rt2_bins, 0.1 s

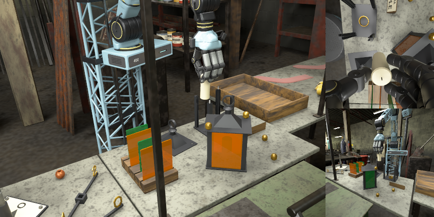R 662 -132 1094, 1 0 -100, 95 -30 1, 32, tips 0 -26 175, 30 21 177, 0 30 179, -30 21 177. Base. Camera 1317 -1059 1486, -63 65 -42, 74 67 -6

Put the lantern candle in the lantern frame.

0 121 145 126 128 128 130 226 128 128 128 128 128 128 128 128 128 128 128 128 128 128 128
